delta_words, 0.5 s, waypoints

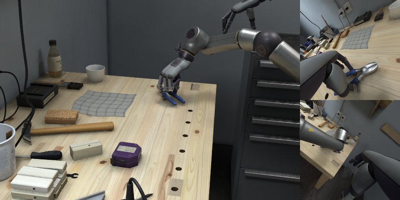R 394 414 1659, 0 100 0, -100 0 10, 106, tips 16 -12 136, 28 115 137, 5 116 138, -18 116 134. L 92 636 1487, -1 100 -1, 78 2 62, 18, tips 17 -21 137, 25 -78 138, 6 -32 78, -11 -28 70. Camera 1563, 1 41 91, 100 -2 0

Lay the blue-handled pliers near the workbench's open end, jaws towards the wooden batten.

R right 0 tipaway 0 L right 1 down 11 away 1 ccw 4 close 15t503481496i498519495m500500500r500500500
